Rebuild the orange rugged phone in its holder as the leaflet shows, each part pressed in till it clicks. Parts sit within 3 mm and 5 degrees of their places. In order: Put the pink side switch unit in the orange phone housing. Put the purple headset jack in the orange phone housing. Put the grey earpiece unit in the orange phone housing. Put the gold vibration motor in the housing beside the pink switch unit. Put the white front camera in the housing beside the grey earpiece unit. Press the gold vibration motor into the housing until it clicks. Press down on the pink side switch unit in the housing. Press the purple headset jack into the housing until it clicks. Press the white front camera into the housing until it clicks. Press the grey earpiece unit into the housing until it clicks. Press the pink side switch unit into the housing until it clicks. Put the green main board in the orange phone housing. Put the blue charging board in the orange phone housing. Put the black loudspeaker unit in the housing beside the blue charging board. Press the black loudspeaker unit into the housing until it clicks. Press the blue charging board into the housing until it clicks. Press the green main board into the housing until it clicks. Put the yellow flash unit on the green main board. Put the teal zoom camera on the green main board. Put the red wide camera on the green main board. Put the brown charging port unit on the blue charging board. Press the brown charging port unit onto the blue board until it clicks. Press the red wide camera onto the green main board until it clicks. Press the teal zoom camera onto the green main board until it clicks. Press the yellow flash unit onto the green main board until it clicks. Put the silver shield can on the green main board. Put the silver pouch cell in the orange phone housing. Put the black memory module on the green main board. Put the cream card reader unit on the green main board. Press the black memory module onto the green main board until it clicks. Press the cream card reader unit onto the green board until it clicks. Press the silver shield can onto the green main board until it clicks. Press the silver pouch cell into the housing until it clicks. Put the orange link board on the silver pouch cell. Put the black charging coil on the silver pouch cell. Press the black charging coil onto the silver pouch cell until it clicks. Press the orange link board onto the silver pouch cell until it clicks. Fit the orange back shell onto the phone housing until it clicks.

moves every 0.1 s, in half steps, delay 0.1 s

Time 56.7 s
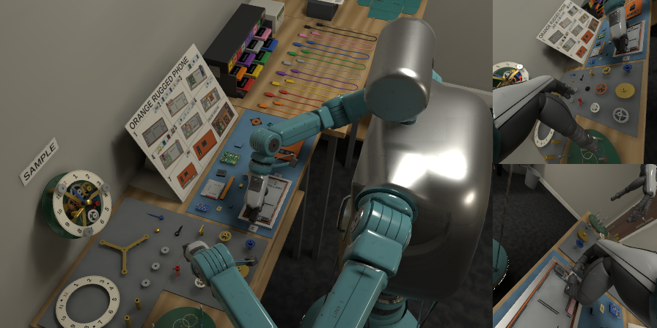C547 R509810483500600500463500407002t518534607i518557608m507545564e573768548 L476777417500600500549500413096t515512623i521394624m504394625e527734337

R500510500
hold
R500502500
hold
hold
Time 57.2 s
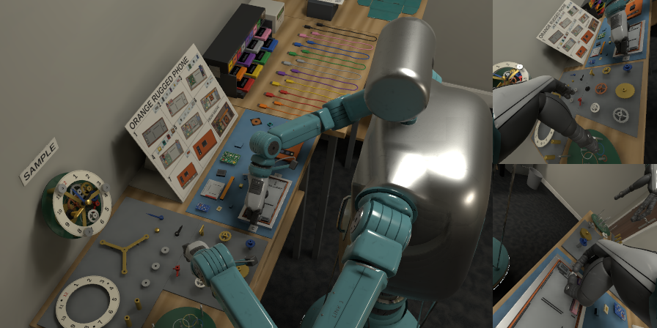C547 R509811483500600500463500407002t518534607i518557608m507545564e573768547 L476777417500600500549500413096t515512623i521394624m504394625e527734337

Rt500503499i501497498
Rt500501500i500499500
Rt500499500i500501500
Rt500498500i500502500
Rt500497500i500503500
Rt500497500i499506500m500499504
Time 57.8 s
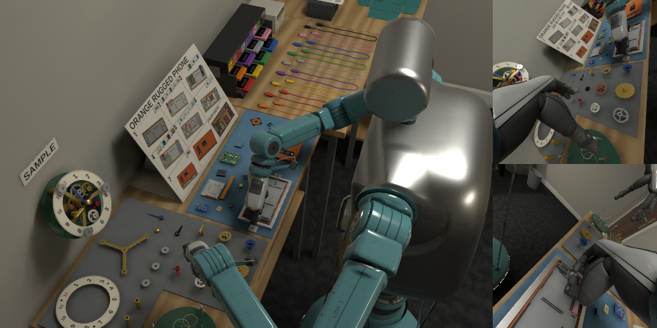C547 R509811483500600500463500407004t518533607i519558608m507545564e573768547 L476777417500600500549500413096t515512623i521394624m504394625e527734337

Rt500499500m500500506
Rm500500506
Rm500500506
Rm500500502
Ri500499499m500500502
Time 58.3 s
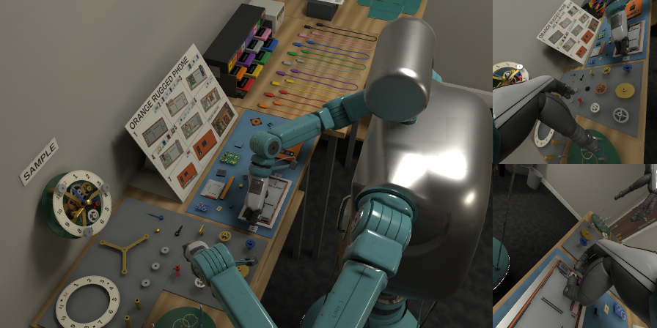C547 R509811483500600500463500407007t518531607i518563608m507544571e573768547 L476777417500600500549500413096t515512623i521394624m504394625e527734337

Rm500500502
hold
Rt500497500i500503500
R500494500t499495500i499505500
R500486500
R499478503500508500500
R498474505498518501500t500499500
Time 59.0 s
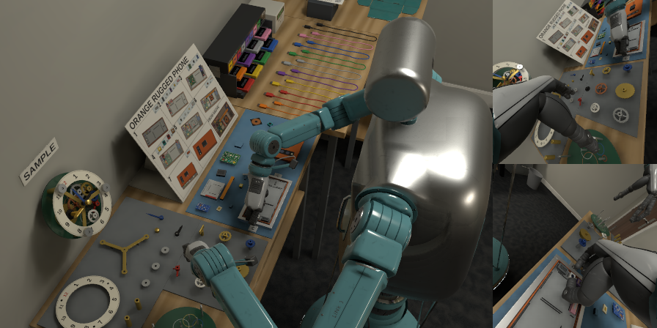C547 R509809483500600500463500407014t517527607i517567608m507544574e573768548 L476777417500600500549500413096t515512623i521394624m504394625e527734337

R499470507498526501500
R497470508500532500500
R495480513499536498500
R495492515499536498500
R495498515500536500500
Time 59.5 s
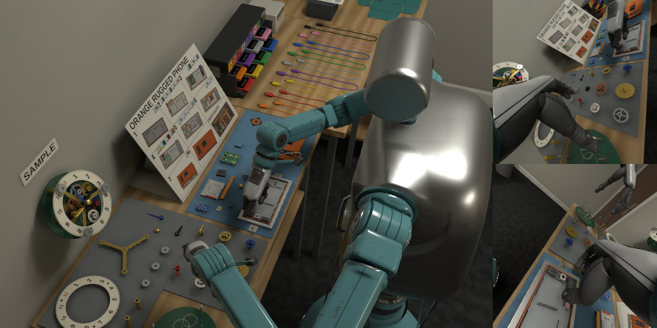C547 R508803485500600499441500419015t517526606i517568608m507544574e576769549 L476777417500600500549500413096t515512623i521394624m504394625e527734337

R493500516501536502500
R495502515500536500500
R495500515500536500500
R495500513500534500500
R496500510500534500500
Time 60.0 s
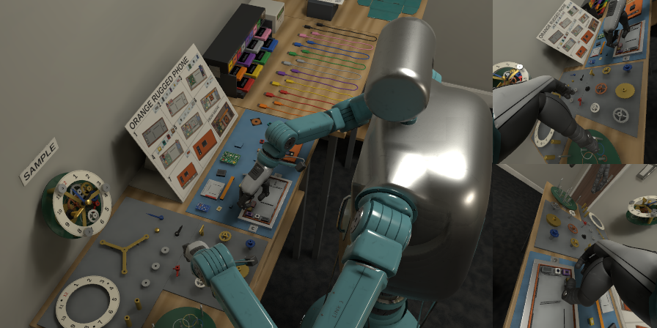C547 R507803490500600499418500443015t517526606i517568608m507544574e581772548 L476777417500600500549500413096t515512623i521394624m504394625e527734337

R497500508502530499500
R498500505502524499500
R499500503500516500500
R500500500500508500500
hold
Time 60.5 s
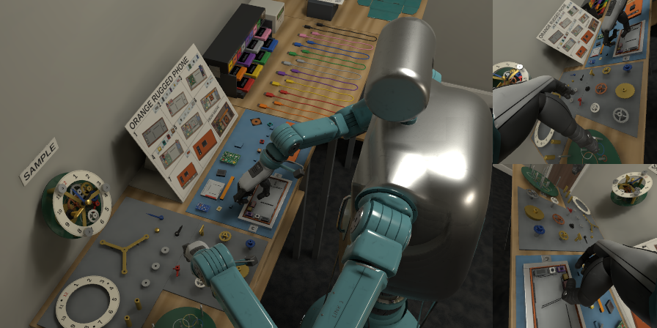C547 R506803492500600499406500466015t517526606i517568608m507544574e583775544 L476777417500600500549500413096t515512623i521394624m504394625e527734337

hold
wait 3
Rt504502501i500503502m500499501
Rt525514503i499521508m499499515
Rt543533495i502548506m497529546
Rt543549482i508564490m497582543
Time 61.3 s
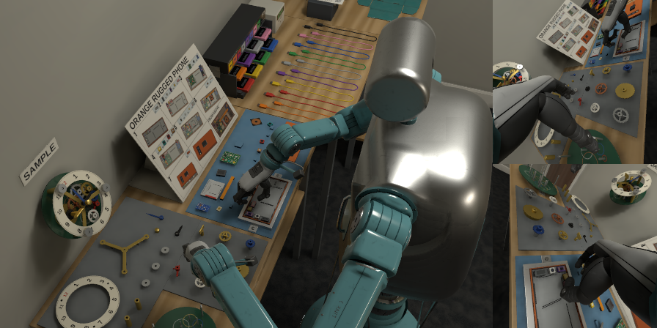C547 R506803492500600500406500466014t525530609i516575612m506542579e583775544 L476777417500600500549500413096t515512623i521394624m504394625e527734337

Rt521556470i508549482m499601511
Rt496548469i508524485m501573484
Ri504509491
Rt491511493i501500500m500507495
Rt497495505i494478518m499479513
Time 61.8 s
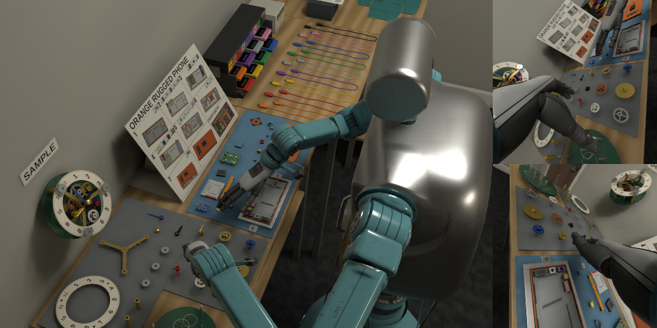C547 R506803492500600500406500466028t560602574i526642598m504647608e583775544 L476777417500600500549500413096t515512623i521394624m504394625e527734337

Rt495479513i491445530m499431515
Rt484465513i492420522m501405481
Rt472456503i497434508m503427453
Rt472462496m502468456
Rt480475493i501488498
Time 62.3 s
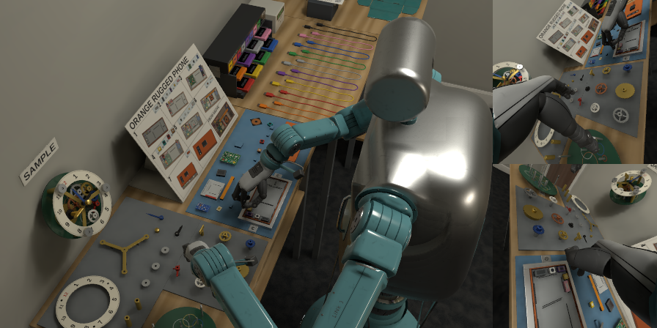C547 R506803492500600500406500466000t542569588i516565628m505550596e583775544 L476777417500600500549500413096t515512623i521394624m504394625e527734337

Rt491490497i500496499m500499494
Rt497497497i500496499m500500497
R498504501t498498498i500496499
R494508502500496500500i500497499
R492512501500494500500
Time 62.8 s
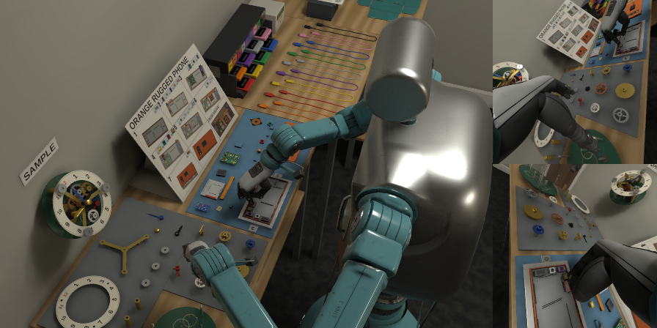C547 R506803492500600500406500466000t522544581i517549625m506544574e583775544 L476777417500600500549500413096t515512623i521394624m504394625e527734337

R491514504501494502500
R492514501501494502500
R496510502
R498504501
R500502500
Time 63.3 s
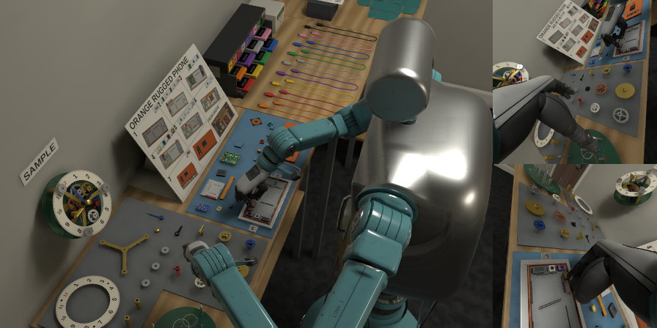C547 R504806492500600500408500461000t522544581i517548625m506544574e583775544 L476777417500600500549500413096t515512623i521394624m504394625e527734337

hold
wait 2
R500504500
R500508500
R500514500
R502520499
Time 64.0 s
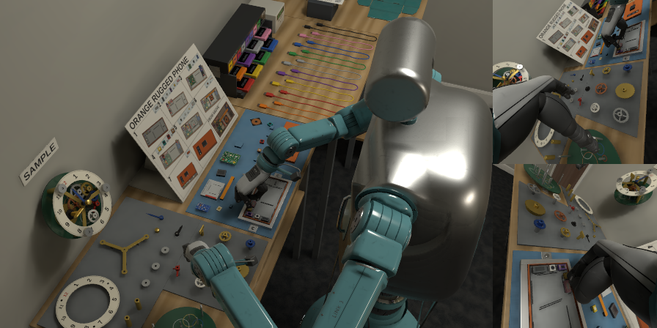C547 R504807492499600500408499461000t522544581i517548625m506544574e583775544 L476777417500600500549500413096t515512623i521394624m504394625e527734337

R503526501
R505534502
Ri499504501
hold
hold
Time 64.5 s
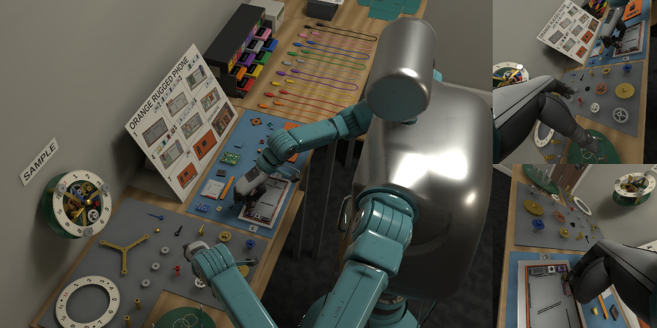C547 R503808492497600499408497462000t522544581i518544623m506544574e583775544 L476777416500600500549500413096t515512623i521394624m504394625e527734337

Ri499505502
R512530502
R510514503
R510498504i499505502
R509492507i499504502
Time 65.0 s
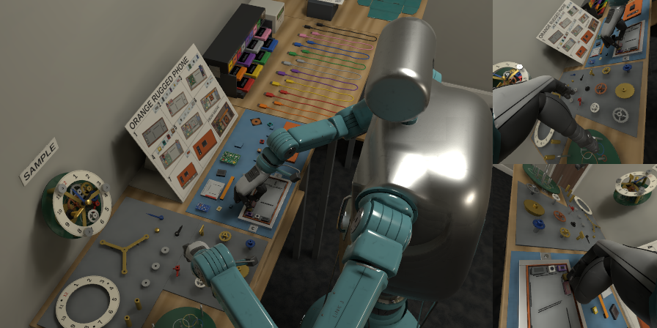C547 R503807492499600500408499461000t522544581i517546624m506544574e583775544 L476777417500600500549500413096t515512623i521394624m504394625e527734337

R507490512499502498500i499504501
R511492521500506500500i500501500
R514498529500508500500i500499500
R510504520i500501500
R503508507i500501500
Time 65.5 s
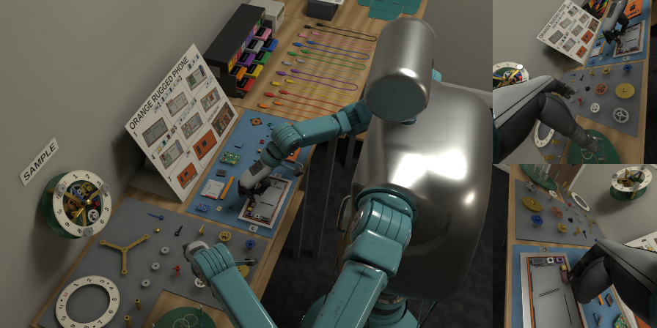C547 R507806497500600500406500465000t522544581i517547624m506544574e586775547 L476777417500600500549500413096t515512623i521394624m504394625e527734337

R501516502
R500524500i500498500
R502528499i500499500
R504534500
R507534501
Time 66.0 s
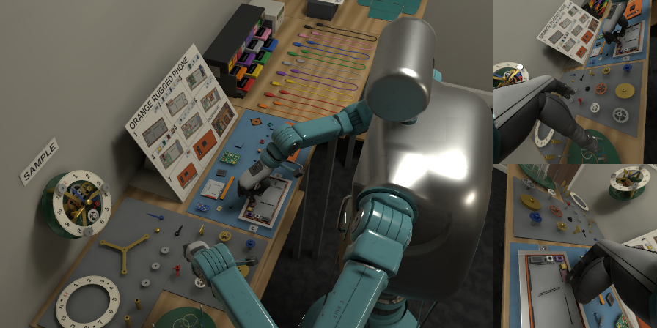C547 R505808497498600499406497465000t522544581i518543623m506544574e587775547 L476777416500600500549500413096t515512623i521394624m504394625e527734337

Ri499506502
hold
Ri499508503
R512534502
R512540502i498509504
R512544502i498510504
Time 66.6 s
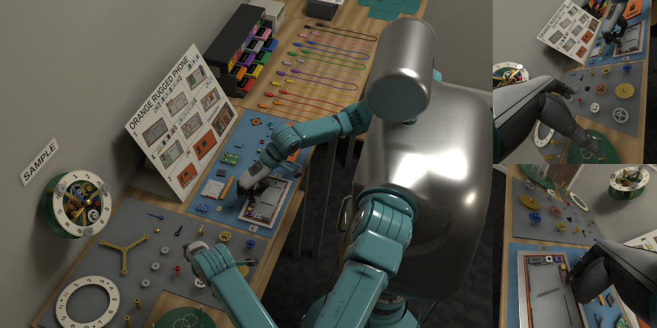C547 R505808497497600498406497465000t522544581i519541622m506544574e587775547 L476777416500600500549500413096t515512623i521394624m504394625e527734337

R513546501
Ri498512504
Ri498513504
Ri497515505
R514542503i497516506
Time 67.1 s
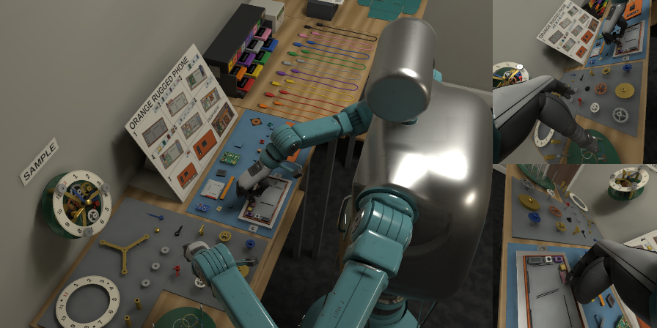C547 R505808497497600498406497465000t522544580i519541621m506544574e587775547 L476777416500600500549500413096t515512623i521394624m504394625e527734337

R514528503i497517506
R513514501i497516505
R509504501
R504498500i498512503
R500492500i500501501
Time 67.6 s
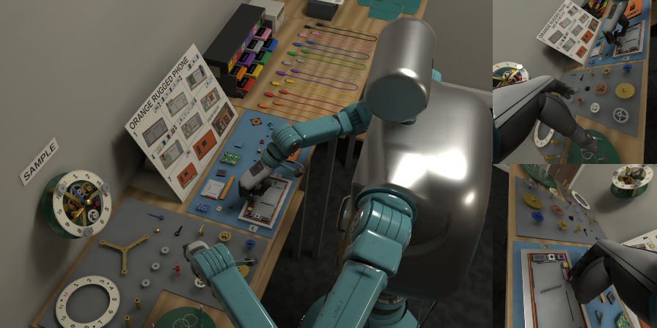C547 R507808497500600499406500465000t522544580i516554626m506544574e587775547 L476777417500600500549500413096t515512623i521394624m504394625e527734337

Ri500498500
Ri501494499
hold
Ri501495499
R499498498
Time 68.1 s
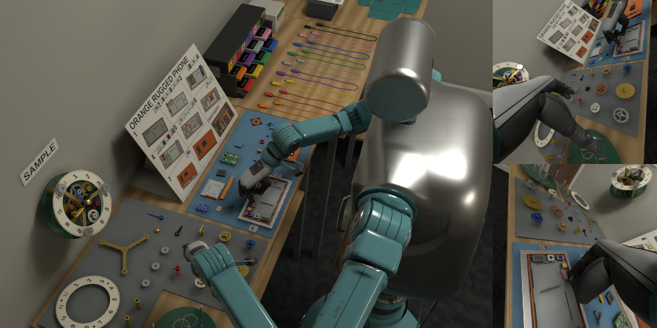C547 R507807497500600500406500465000t522544580i517550625m506544574e587775547 L476777417500600500549500413096t515512623i521394624m504394625e527734337

R498496496
R498498496
R499506498
R500518500
R502528499
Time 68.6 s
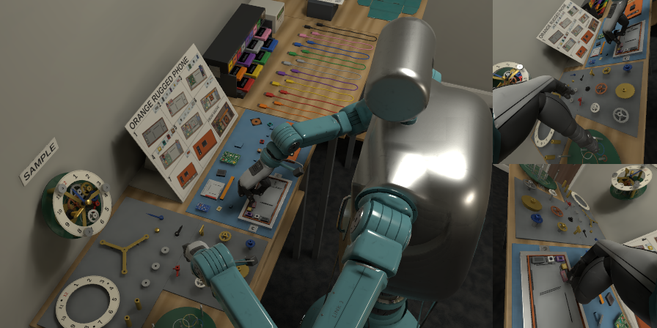C547 R506808497500600500406500465000t522544580i517548625m506544574e587775547 L476777417500600500549500413096t515512623i521394624m504394625e527734337

R502528499i500499500
R504532500501500497500i500499500
R506532500i500501500
hold
Ri499503501
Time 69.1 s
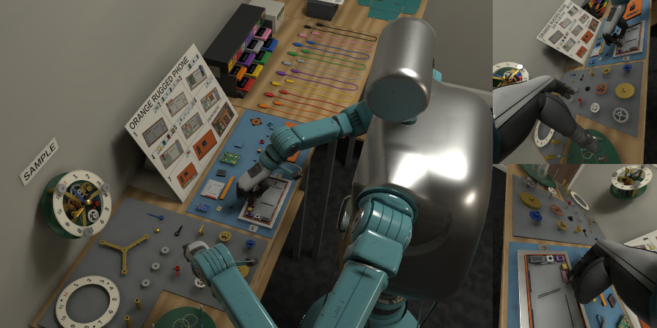C547 R505809497498600499406498465000t522544580i518544623m506544574e587775546 L476777416500600500549500413096t515512623i521394624m504394625e527734337

R513530501
R513528501
R513516501
R512504502
R509496501i500502501
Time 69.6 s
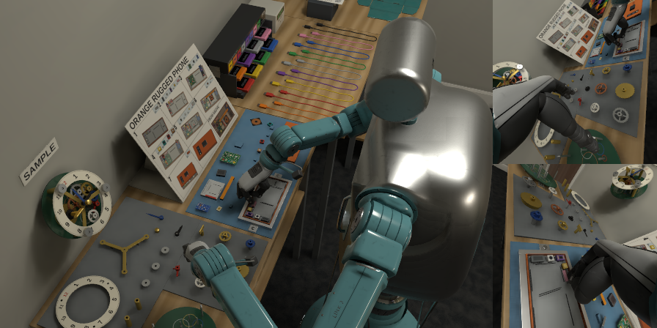C547 R506809497499600500406499465000t522544580i517547624m506544574e587775546 L476777417500600500549500413096t515512623i521394624m504394625e527734337

R506490500
R504490498i500501500
hold
Ri500501500
Ri500502501
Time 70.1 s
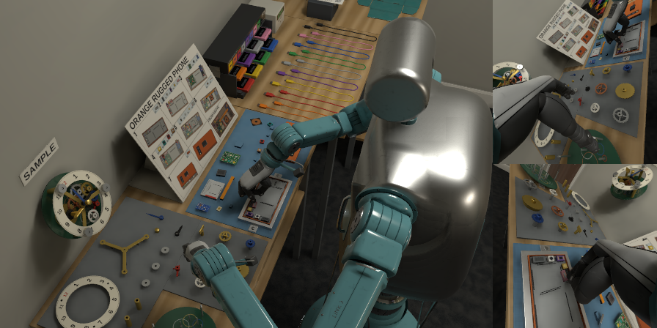C547 R507807497500600500406500465000t522544580i518546624m506544574e586775547 L476777417500600500549500413096t515512623i521394624m504394625e527734337

Ri500502501
R496496491500498500500
R493494479500494500500
R490496459500490500500
R487498447500488500500
R491502463500492500500
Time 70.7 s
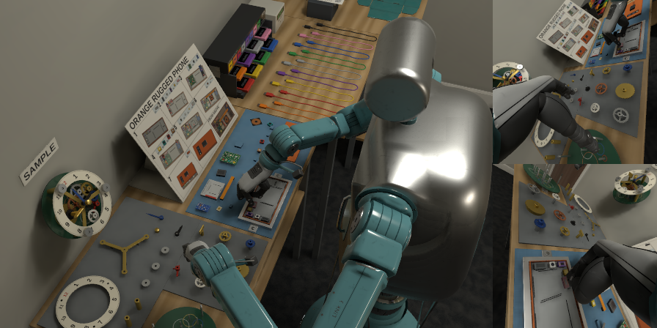C547 R505806492500600500408500461000t522544580i518548625m506544574e583775544 L476777417500600500549500413096t515512623i521394624m504394625e527734337

R497508486
R500516500
R500524500
R501528502
R505532502i499502501
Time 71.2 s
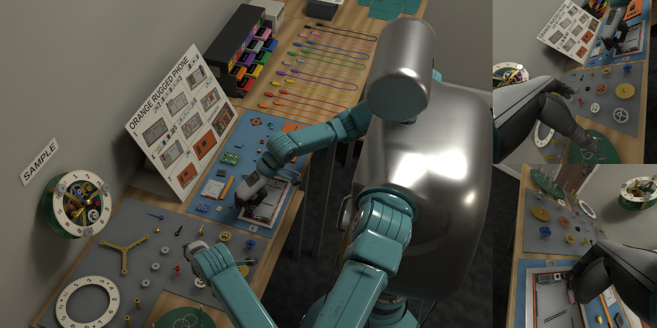C547 R503807487499600500409499458000t522544580i518546624m506544574e581776541 L476777417500600500549500413096t515512623i521394624m504394625e527734337

R508534503
hold
Ri499504501
hold
R509528505i499505502
R509512505i498507503
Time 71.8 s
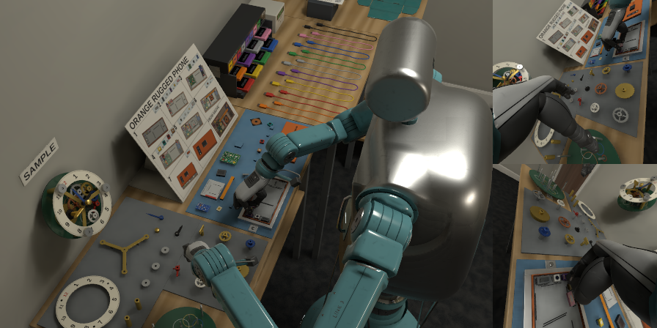C547 R503808487498600499409498458000t521543581i518543623m506544574e581776541 L476777416500600500549500413096t515512623i521394624m504394625e527734337

R510496504
R511490500i498507502
R514490497i499506502
R522494491i500501500
R530498488i500499500
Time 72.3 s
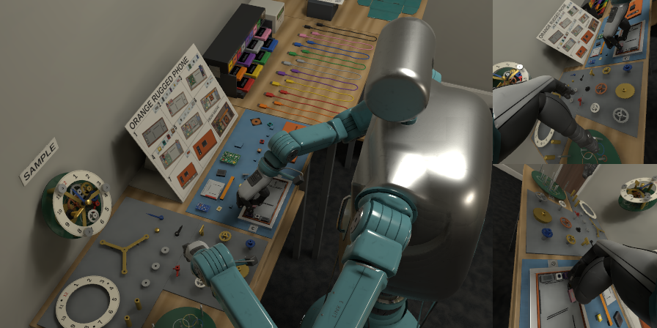C547 R507806486500600500409500458000t522544580i517550625m506544574e582776541 L476777417500600500549500413096t515512623i521394624m504394625e527734337

R520502492i500498499
R507504497i500499500
Ri500499500
hold
hold
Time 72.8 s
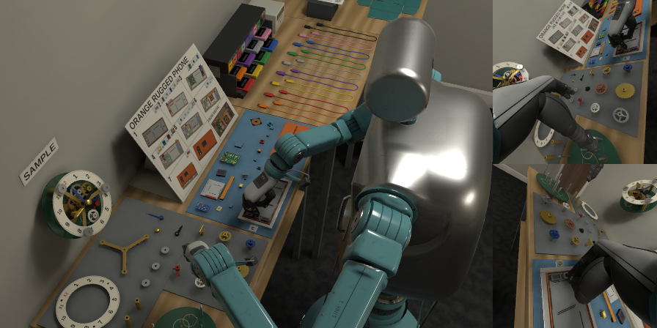C547 R509806485500600500409500458000t522544580i517548625m506544574e584777541 L475777417500600500549500413096t515512623i521394624m504394625e527734337

R500504500
R500508500
R500514500
R500520500
R503528501
R504532500
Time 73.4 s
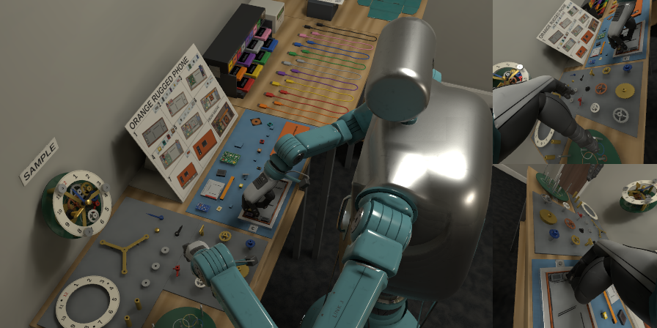C547 R509807485499600499409499458000t522544580i518545624m506544574e585777541 L476777417500600500549500413096t515512623i521394624m504394625e527734337

R507534501i499504501
Ri499505502
Ri499507503
Ri499509503
R510530503i499507503
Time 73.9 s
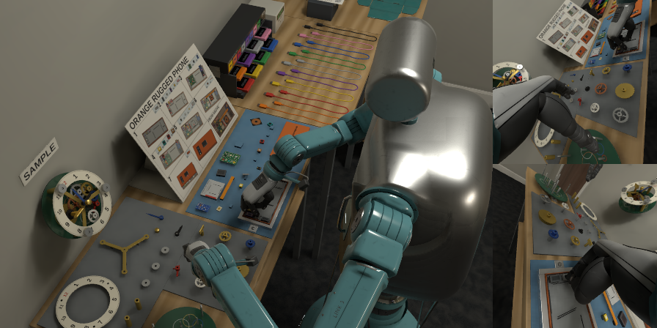C547 R508808485498600499409497458000t521543581i518543623m506544574e585777541 L476777416500600500549500413096t515512623i521394624m504394625e527734337

R512514502
R512498502i498508503
R511492500i498508502
R513490495i499506502
R524494490i500499500
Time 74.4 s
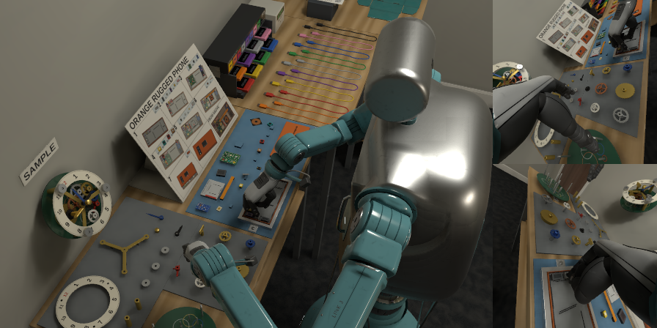C547 R510806485500600500409500458000t522544580i517551625m506544574e585777541 L475777417500600500549500413096t515512623i521394624m504394625e527734337

R532498489i501496499e518502506
R525502492
R509508496
R502516499i500499500
R500522500
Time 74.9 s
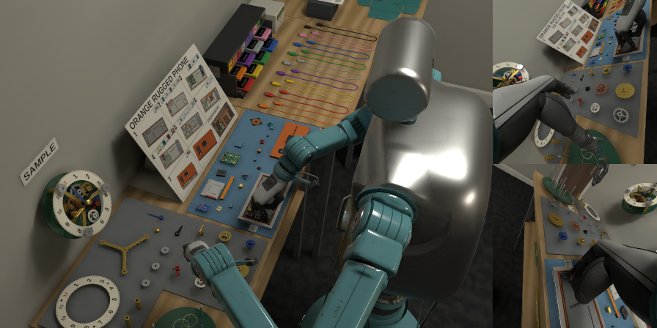C547 R515807483500600500409500458000t522544580i517548625m506544574e588778542 L476777417500600500549500413096t515512623i521394624m504394625e527733337

R501528502
R503532501
R505534502i499502501
hold
hold
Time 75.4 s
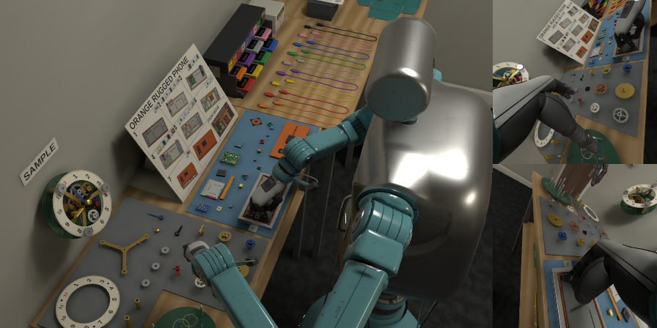C547 R514808482498600499409497458000t521543580i518543623m506544574e588778541 L476777416500600500549500413096t515512623i521394624m504394625e527734337

Ri499506502
R510530504i499507503
R510514504
R510496504i499508503
R505486502i499507502
R501480502
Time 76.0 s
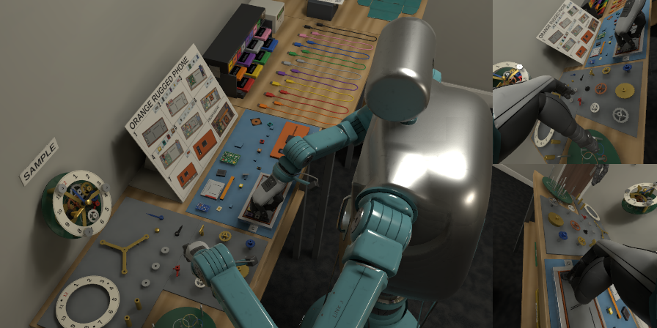C547 R515807483500600500409500458000t522544580i517549625m506544574e587778542 L475777417500600500549500413096t515512623i521394624m504394625e527734337

R500480500i499500500
R500484500i500499500
hold
hold
hold
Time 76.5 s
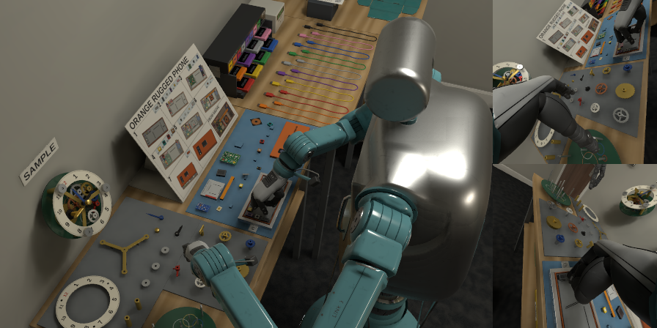C547 R515803483500600500409500458000t522544580i517548625m506544574e586777542 L475777417500600500549500413096t515512623i521394624m504394625e527733337

R485500511500504500500
R470500521500508500500
R465500525500510500500
R467500524500510500500
R475500519500508500500
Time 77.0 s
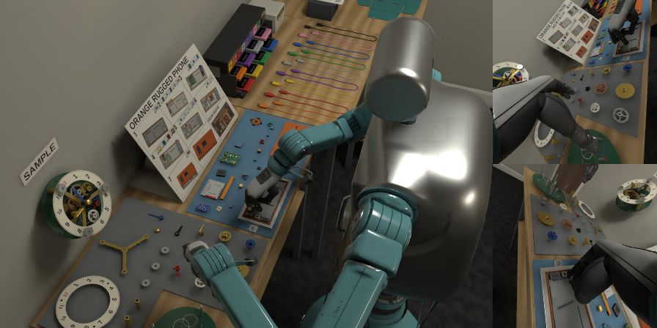C547 R510803486500600500407500463000t522544580i517548625m506544574e584777542 L475777417500600500549500413096t515512623i521394624m504394625e527734337

R485500511
R493500505501502502500
hold
hold
R500500500
